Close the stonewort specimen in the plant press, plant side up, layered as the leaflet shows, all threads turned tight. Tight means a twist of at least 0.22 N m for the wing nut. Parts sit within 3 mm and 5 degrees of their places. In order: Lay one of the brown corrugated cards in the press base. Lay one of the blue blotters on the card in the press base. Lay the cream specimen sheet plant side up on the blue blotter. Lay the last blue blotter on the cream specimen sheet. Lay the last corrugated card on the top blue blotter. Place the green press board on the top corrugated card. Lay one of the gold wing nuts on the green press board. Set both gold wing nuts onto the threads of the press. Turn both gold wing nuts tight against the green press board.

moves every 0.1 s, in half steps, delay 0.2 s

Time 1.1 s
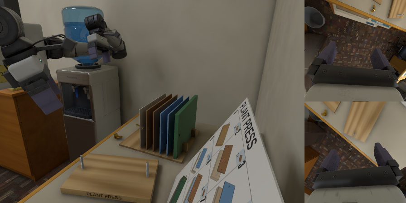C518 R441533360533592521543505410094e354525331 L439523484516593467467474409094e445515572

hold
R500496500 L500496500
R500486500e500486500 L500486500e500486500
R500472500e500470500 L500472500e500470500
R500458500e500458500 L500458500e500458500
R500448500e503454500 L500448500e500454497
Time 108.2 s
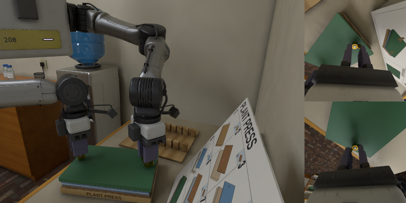C518 R448574370500600499572500430020e374519337 L498574363500600500569500427020e500498439

R500498500500374500500 L500500500500374500500
R500500500500374500500 L500498500499374499500
R500502500500376500500 L500502500499374499500e500504503
R501506501500376500500 L500506500499376501500
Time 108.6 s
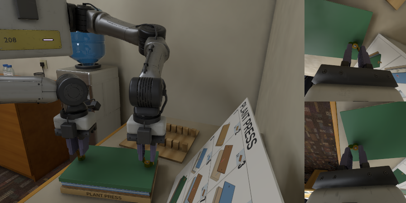C518 R448574370500600500599500513020e376513335 L498574363500600500600500508020e500499439

R500508500500382500500 L500510500499384501500
R500506500500424500500 L499508501500424500500
R500502500500470500500
hold
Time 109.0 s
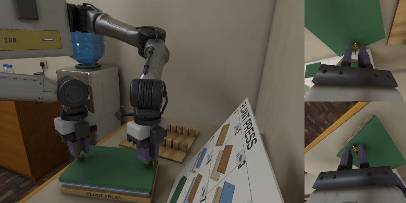C518 R448575370500600500563500578020e378508334 L497575363500600500567500575020e499501439

L501500499500500500500
hold
L500500500
hold
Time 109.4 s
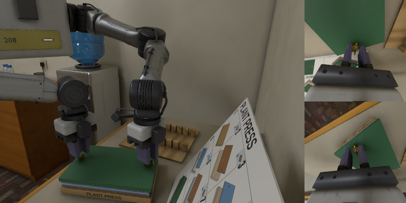C518 R448575370500600500561500579020e378508334 L497575363500600500565500576020e499501439

hold
R500506500500550500500 L500506500500550500500e500492497
R500510500500600500500 L500510500500600500500
R500510500500624500500 L500508500500624500500
R500502500500624500500 L500504500500624500500
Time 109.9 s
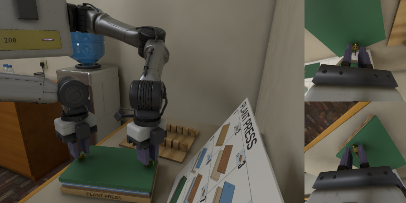C518 R448576370500600500584500554020e377511335 L498576363500600500587500550020e499501439

R499502499500626500500 L500502500501624501500e500490497
R499500499500626500500 L500500500501626501500
R499500499500624500500 L500498500500626500500
R500500500500624500500e485538516 L501500501500626500500
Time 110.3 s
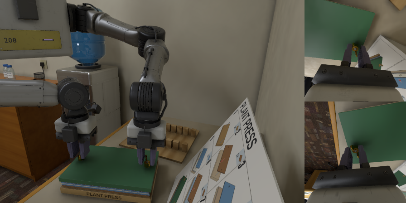C518 R448577370500600500595500468020e375517337 L497577363500600500593500464020e499500438

R499502501500626500500 L501500501501626499500
R500502503500626500500 L501500501501626499500
R501500501500624500500 L500500500500624500500e501494499
R501500501500624500500 L501500499501624501500
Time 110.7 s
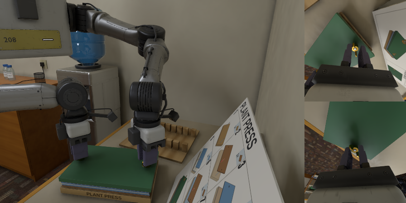C518 R448577370500600500534500406020e372525340 L497577363500600500530500405020e499500438

R501500499499626499500 L501500499501626501500
R501500499499626499500 L501498499500626500500e501494499
R501500499500626500500 L501498499500626500500
R501498499500608500500 L501498499500608500500
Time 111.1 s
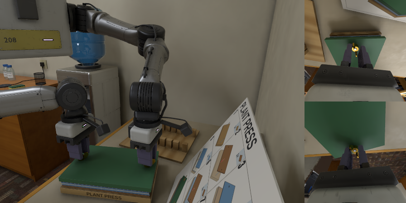C518 R448577370500600500448500415020e370532345 L497577363500600500444500417020e499499438

R501490499500526500500 L500492500500526500500
R500484500500434500500 L500484500500434500500e504488501
R501486499500384500500 L501484499500386500500e503488500
R500492497500376500500 L501492499499376499500e501496501
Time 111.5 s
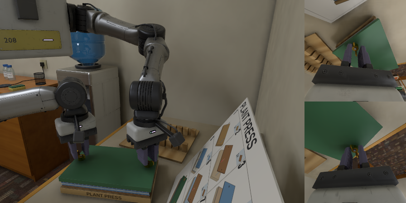C518 R448575370500600500430500428020e370534346 L497575363500600500427500431020e500498438

R500498500500374500500 L499498501499374499500e502502504
R499500501500374500500 L499500501500374500500
R500500500500376500500 L500500500500374500500e499504499
R499498499500376500500e506470484 L500500500499374499500
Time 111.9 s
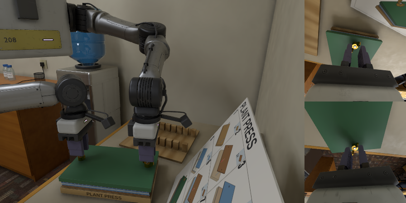C518 R448574370500600500513500401020e372525340 L497574363500600500508500400020e500497438

R500498500500374500500 L499500499499376499500
R499500501500374500500 L500500500500376500500e499504499
R500500500500376500500 L500500500500374500500
R501500499500376500500 L501500499499374499500
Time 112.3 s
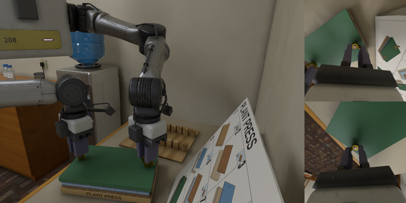C518 R448574370500600500585500448020e374518337 L497574363500600500583500444020e500498438

R501500499500374500500 L500502500499374499500e500502503
R500500500501374501500 L499502501499374499500
R500504500501376501500 L500504500497376500500
R500510500500392500500 L500510500499392501500e499508501
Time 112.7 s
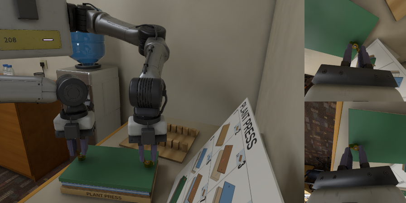C518 R448574370500600500594500534020e376511335 L497574363501600500595499530020e500499439

R499514501500474500500 L501514501500474500500e497504497
R500512500500564500500 L500512500500566500500e497500494
R500508500500614500500 L500508500501614501500e497500497
R500504500500626500500 L500502500501624501500e498498496
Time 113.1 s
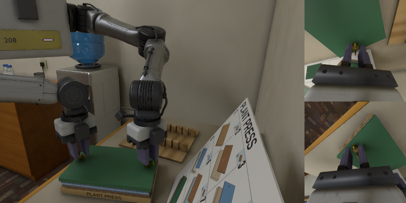C518 R448577370500600500584500554020e377511335 L498577363500600500587500550020e499500439

R499502499500626500500 L500500500500626500500
R499500499500626500500 L500500500500626500500
R500500500500626500500 L501500501501626499500e501492499
R500500500500626500500 L501500501501626499500
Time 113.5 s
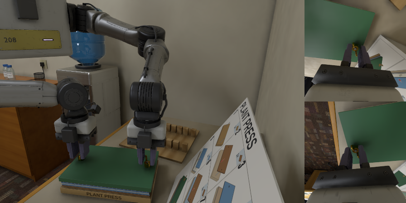C518 R448577370500600500595500468020e374517337 L497577363500600500593500464020e499500438

R499500501500624500500e488540519 L500500500500626500500
R500500503500624500500 L500500500501624501500
R501500501500626500500 L501500499501624501500
R501500501500626500500 L501500499500626500500e500494497
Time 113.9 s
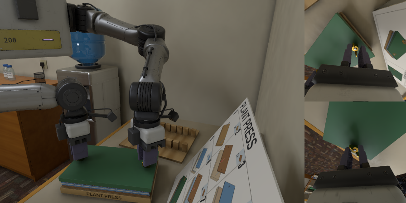C518 R448577370500600500534500406020e372525340 L497577363500600500530500405020e499499438

R503500500500626500500 L501500499500626500500
R501500499500624500500 L501498499500626500500
R501500499500624500500 L501498499500626500500
R501500499500618500500 L501498499500618500500e501494499
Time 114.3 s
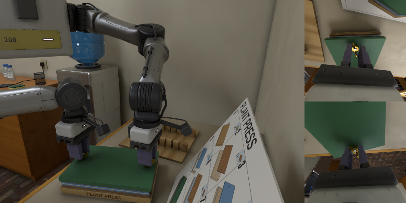C518 R448577370500600500448500414020e370532345 L497577363500600500445500417020e499499438

R501500499499576501500 L500500500500576500500
R500500497499530501500
hold
hold
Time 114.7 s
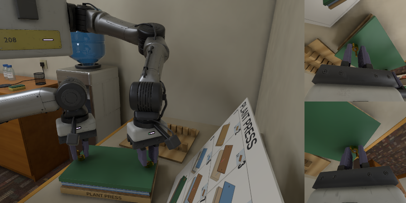C518 R448577370500600500410500455020e370537349 L498577363500600500409500459020e499498438

R499492501500450500500 L500492500500450500500
R499486501500400500500e506468473 L500484500500400500500e503492500
R501484499499376499500e507460469 L501486499500378500500e503492500
R500492497500376500500e507462471 L500492500500376500500e501496501
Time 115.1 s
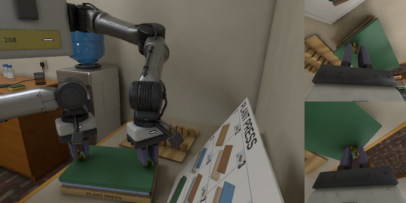C518 R448576370500600500430500428020e370534346 L497575363500600500427500431020e500497438

R500496500500376500500 L499498501500374500500e500504500
R499500501501374501500 L499498501500374500500
R500500500501374501500 L500500500499376499500e500502500
R501500499500376500500 L500500500499376499500
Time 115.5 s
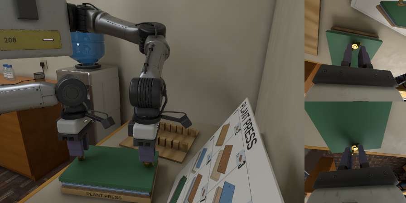C518 R448574370500600500513500401020e372526341 L497574363500600500508500400020e500497438

R500500500500376500500 L501500499499374499500
R500500500500374500500 L500502500500374500500e499504499
R500498500501374501500 L500500500500374500500
R500498500501376501500 L500498500500374500500
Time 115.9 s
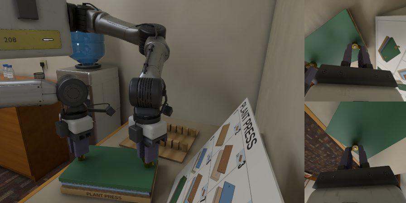C518 R448575370500600499585500448020e374518337 L497575363500600500583500444020e500498439

R500500500500376500500 L500500500499376499500e500502500
R500502500500374500500 L500502500499376499500
R500504500500374500500 L499504499499376499500
R501508499500392500500 L500510500499390501500e499506501
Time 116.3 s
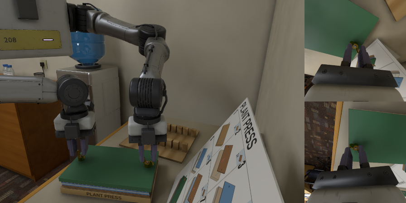C518 R448575370500600500594500534020e376512335 L497574363500600500596500529020e500499439

R500512500501474501500 L500514500499474501500
R500512500500566500500 L501512501500564500500
R499510501500616500500 L499508501501614499500
R499504501500624500500e485538511 L499504501501626501500e498496496
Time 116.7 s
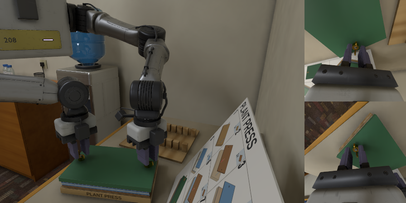C518 R448577370500600500584500554020e377511335 L498577363500600500586500550020e499500439

R499502499500624500500 L500502500501626501500
R499500499500626500500 L500500500500626500500
R499500499500626500500 L500500500500624500500e501494499
R500500500500626500500 L501500501500626500500
